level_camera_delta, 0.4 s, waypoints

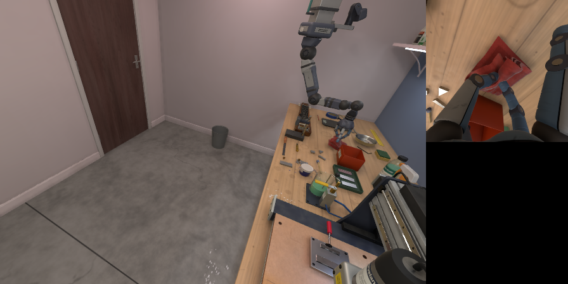R 1023 625 1145, 0 100 0, 79 0 -62, 4, tips 0 -6 147, 109 0 134, 0 14 148, -108 0 134. Base. Camera 1503, 5 56 83, 100 -10 0

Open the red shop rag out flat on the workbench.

R499504500500500500496t500501499i503500498m500494497r497500498 B500501500
